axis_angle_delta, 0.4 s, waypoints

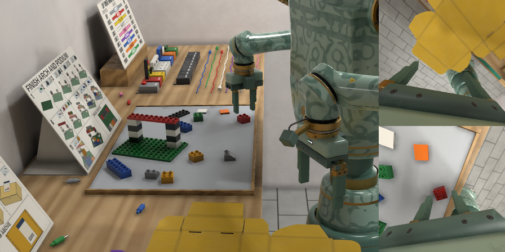R 115 -433 57, 1 -1 -100, -100 -1 -1, 48. L 318 320 168, 0 0 -100, -1 -100 0, 110. Base. Camera 905 1207 736, -32 -87 -37, -93 36 -6

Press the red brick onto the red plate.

right position: 0.4 0.5 -1.6; rotation: 0.00 0.00 1.00 5.3
left position: 0.0 0.0 0.0; rotation: -0.23 0.35 0.91 0.6
base: 0.0 0.0 0.0
